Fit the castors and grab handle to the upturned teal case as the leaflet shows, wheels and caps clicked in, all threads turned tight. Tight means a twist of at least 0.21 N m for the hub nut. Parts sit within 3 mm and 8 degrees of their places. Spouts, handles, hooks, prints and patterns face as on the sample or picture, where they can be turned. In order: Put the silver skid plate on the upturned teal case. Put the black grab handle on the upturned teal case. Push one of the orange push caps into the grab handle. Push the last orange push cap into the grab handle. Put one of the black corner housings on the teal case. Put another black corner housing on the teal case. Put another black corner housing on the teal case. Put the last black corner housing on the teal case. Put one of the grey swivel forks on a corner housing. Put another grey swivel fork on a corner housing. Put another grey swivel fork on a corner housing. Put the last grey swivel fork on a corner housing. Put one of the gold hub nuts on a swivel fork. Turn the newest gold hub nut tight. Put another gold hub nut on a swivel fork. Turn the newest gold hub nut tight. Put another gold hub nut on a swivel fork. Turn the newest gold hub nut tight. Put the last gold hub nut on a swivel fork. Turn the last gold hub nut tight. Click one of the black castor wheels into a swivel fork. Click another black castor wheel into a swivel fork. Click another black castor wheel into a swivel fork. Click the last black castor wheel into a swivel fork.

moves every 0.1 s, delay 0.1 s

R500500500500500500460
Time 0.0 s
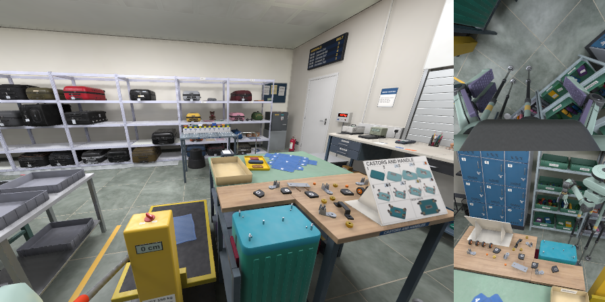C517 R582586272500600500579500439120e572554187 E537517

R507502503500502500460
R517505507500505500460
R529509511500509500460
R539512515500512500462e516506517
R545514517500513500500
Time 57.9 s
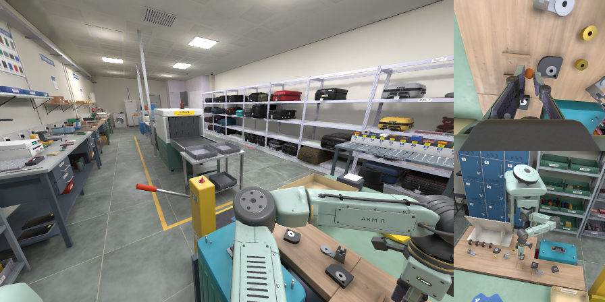C517 R602616311500600500421500439015e516564326 E537517

R451501527500495501500e448502497
R451500526500496501500e450502494
R450500527500496500500e450503491
R451500526500495500500e452499487
R451500527500495501500e454497484
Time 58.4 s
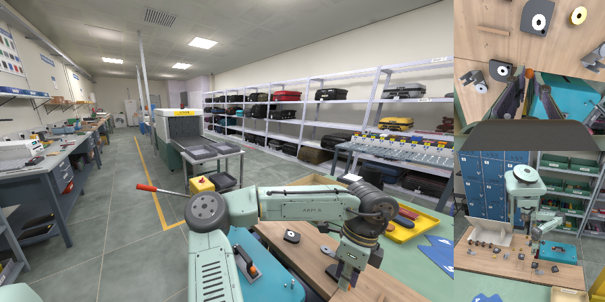C517 R577616325501600500426501432015e489566325 E537517

R451500527500495501500e457500483
R452500527500496501500e460504483
R451500527500495501500e462508483
R450500527500495500500e463508481
R450500527500495500500e467507481
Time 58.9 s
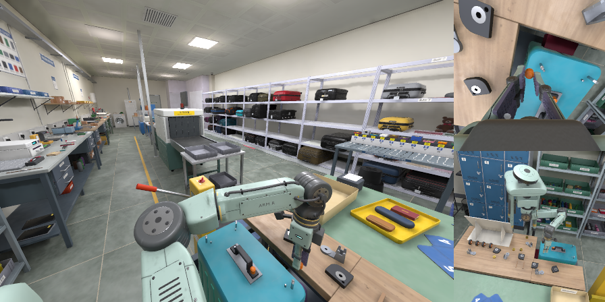C517 R551616339500600500433500426015e467567316 E537517

R451500526500496501500e471506481
R451500527500495501500e474507482
R451501527500495501500e476506482
R451501527500495500500e479505483
R452502526501496500500e482505484
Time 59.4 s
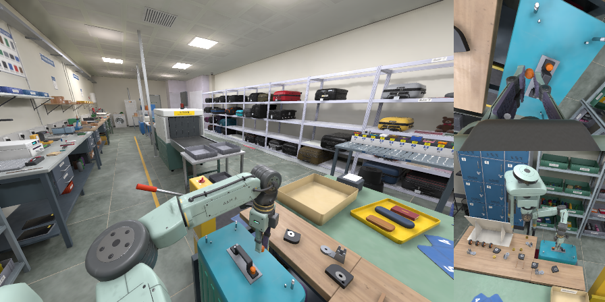C517 R528616352500600499439500421015e451571307 E537517

R453503525501496501500e485507487
R464505519500497501500e490505491
R476507513500497501500e494502494
R487505507e497501497
R494502504
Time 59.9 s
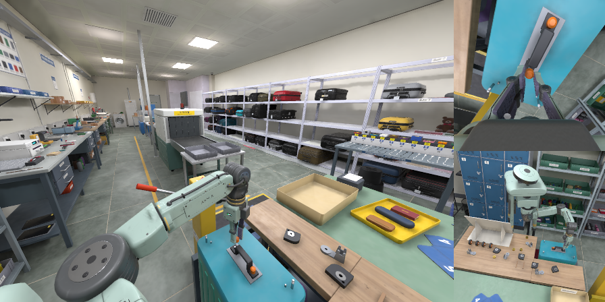C517 R507618363500600499444499417015e444574301 E537517

hold
hold
hold
hold
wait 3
R500510500
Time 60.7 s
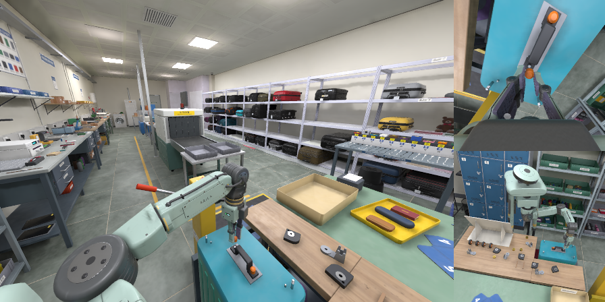C517 R506618364500600500444500417015e444574301 E537517

R500519500
R500520500
R501514500
R500511500
R500510499
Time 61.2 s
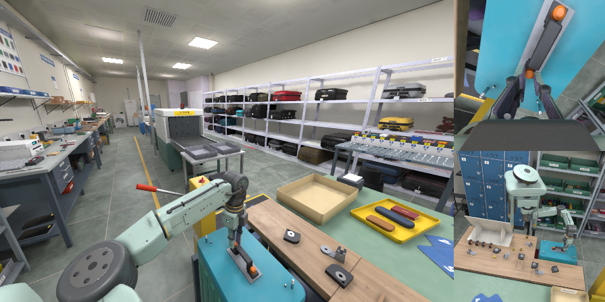C517 R506625364500600500444500417015e443578301 E537517

R500509500
R500509500e498501498
R500511500
R500514500500500500500
R500514500
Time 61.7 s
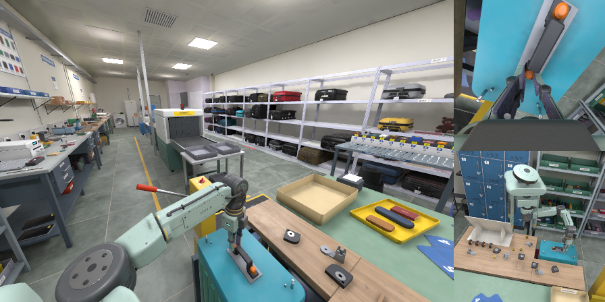C516 R506628364500600500444500417015e443579301 E537517

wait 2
R500509500
R500505500
R500502500
R500499500
R500498500
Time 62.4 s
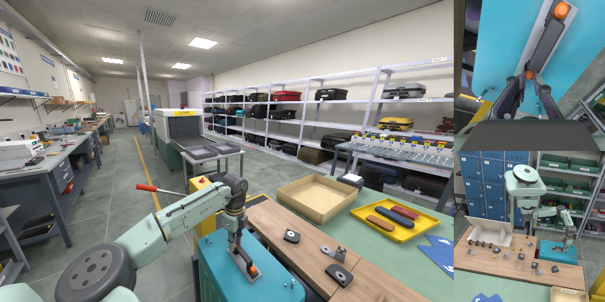C517 R506628364500600500444500417015e443579301 E537517

hold
hold
R500499500
R500500500500500500510
R500500500500500500508
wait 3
